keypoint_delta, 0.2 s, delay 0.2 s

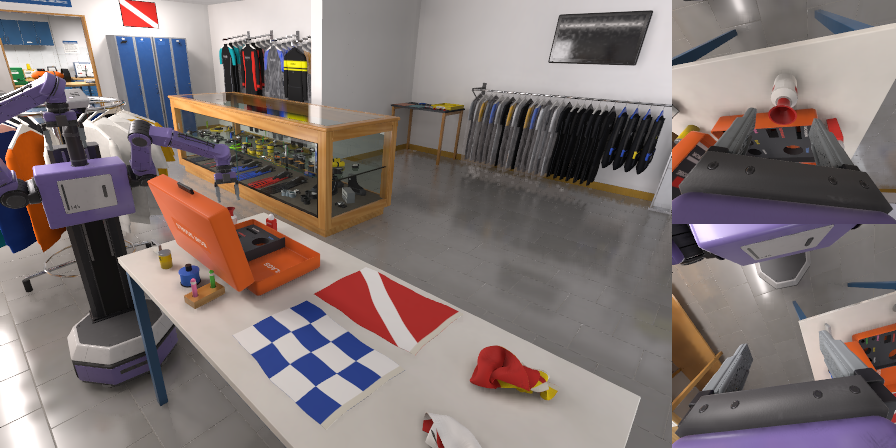R -994 335 1405, 0 100 0, 79 0 61, 94. L -489 631 1657, 14 94 -31, 91 0 41, 75. Base. Camera 776, 1 41 91, 100 -2 0

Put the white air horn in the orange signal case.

R500500500 L502529495496501497504501501
